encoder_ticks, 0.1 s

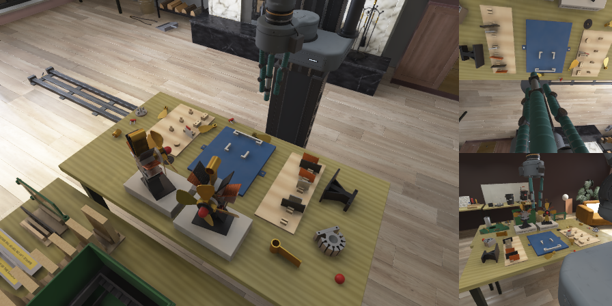R joints 21 -45 20 88 -25 86 -47, 540 90 295, 0 0 -100, 71 -70 0, 34. Torso joints 813. Base. Camera 1176 342 745, -59 -35 -73, -52 85 1
2287,1539,2277,3046,1764,3025,1516,34,813,0,0,2048

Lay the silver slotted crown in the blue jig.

2294,1529,2278,3042,1763,3028,1518,34,788,0,0,2048
